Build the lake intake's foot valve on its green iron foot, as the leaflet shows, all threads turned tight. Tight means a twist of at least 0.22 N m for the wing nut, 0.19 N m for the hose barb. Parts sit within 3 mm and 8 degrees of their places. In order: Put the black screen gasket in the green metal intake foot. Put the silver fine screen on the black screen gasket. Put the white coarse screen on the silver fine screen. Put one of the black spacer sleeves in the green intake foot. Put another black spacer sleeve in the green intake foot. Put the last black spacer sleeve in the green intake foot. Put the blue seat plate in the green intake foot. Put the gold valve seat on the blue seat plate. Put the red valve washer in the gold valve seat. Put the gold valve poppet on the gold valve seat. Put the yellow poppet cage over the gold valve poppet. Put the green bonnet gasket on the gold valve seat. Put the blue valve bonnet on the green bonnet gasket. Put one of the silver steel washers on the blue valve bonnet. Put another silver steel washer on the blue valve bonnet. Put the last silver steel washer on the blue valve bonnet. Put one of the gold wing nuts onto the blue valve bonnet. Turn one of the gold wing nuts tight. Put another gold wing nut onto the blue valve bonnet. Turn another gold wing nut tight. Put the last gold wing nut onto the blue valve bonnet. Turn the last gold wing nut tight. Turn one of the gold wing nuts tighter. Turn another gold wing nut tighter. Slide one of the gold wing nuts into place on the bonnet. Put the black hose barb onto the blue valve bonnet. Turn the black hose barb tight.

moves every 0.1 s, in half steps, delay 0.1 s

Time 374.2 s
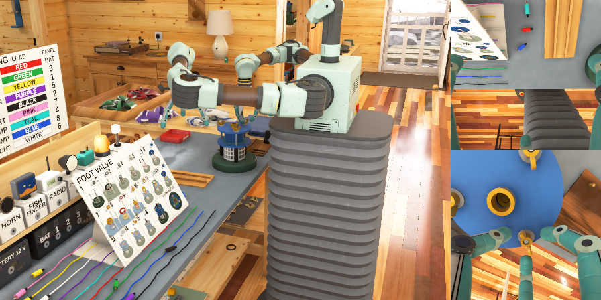C522 R523657742500600500525500597042t500471647i525515647m475515647e580591783 L464631659500600500488500599142t500588644i576456643m424456643e475587591

R502498499500358500500
R503496497500358500500
R506496495500360500500
R507498496500360500500
R509498496500368500500e497474495
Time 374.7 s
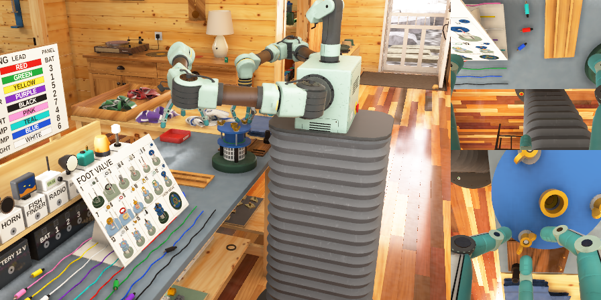C522 R523657742500600500429500571042t500471647i525515647m475515647e580586783 L464631659500600500488500599142t500588644i576456643m424456643e475587591

R509498496500406500500
R505496497500450500500
hold
hold
hold
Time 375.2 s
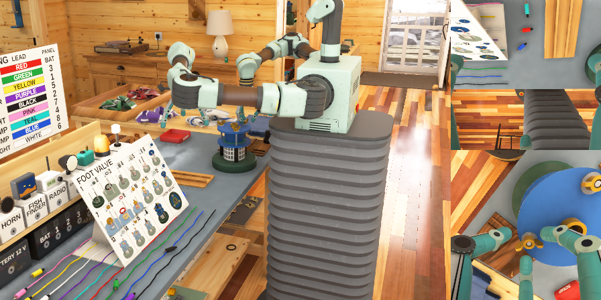C522 R525657742500600500401500517042t500471647i525515647m475515647e580582782 L464631659500600500488500599142t500588644i576456643m424456643e475587591

R502498499500500500500
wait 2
R508496502t500502499i498499499m502498499
R512498503500504500500t500506498i493496498m508495497
R512498503500520500500t500502499i498499499m502499499
R507498498500542500500t500505499i494496498m507496498
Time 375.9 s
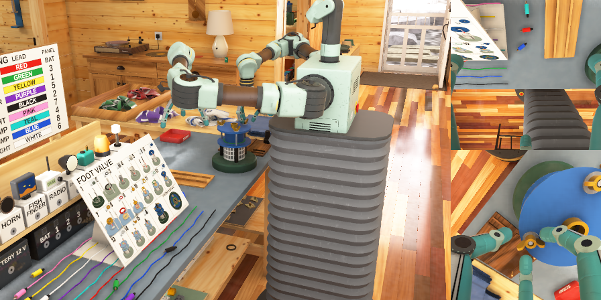C522 R525657742500600500401500517038t500473646i524514646m477513646e581583783 L464631659500600500488500599142t500588644i576456643m424456643e475587591

R502498492500578500500t500500501i501500501m498501501
R500498487500610500500t500502499i496498499m503498499
R498498487500632500500t500507498i490495497m509495497
R495498490500640500500t500499501i501503502m498501502
R494496492500642500500i502505502m496503502
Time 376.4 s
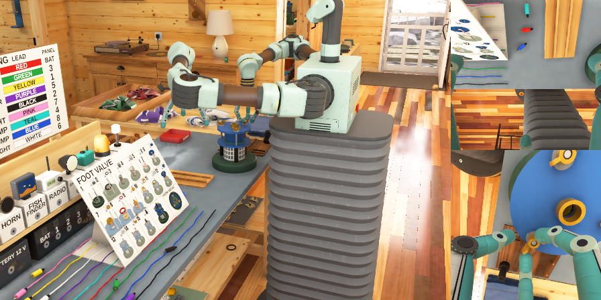C522 R526657741500600500427500568027t500477645i520509645m482510644e581585783 L464631659500600500488500599142t500588644i576456643m424456643e475587591

R495496494500642500500i505507503m493504503
R493498496502642501500i504507503m496502501
R492498498500642500500i504507502m499501500
R492500498500642500500i503507502
R494498500500642500500i502507501
